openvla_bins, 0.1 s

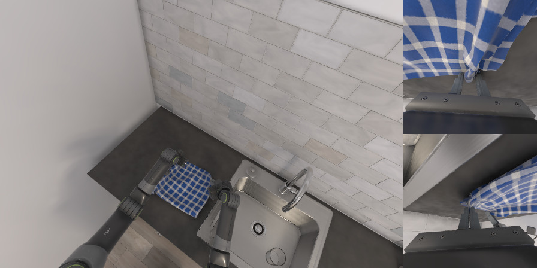R 59 254 1087, -32 -15 94, -91 30 -26, 2. L -108 146 1199, 21 18 96, -82 -50 28, 28. Camera 1267, 6 -56 -83

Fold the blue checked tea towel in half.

128 128 128 128 128 128 0 128 128 128 128 128 128 65
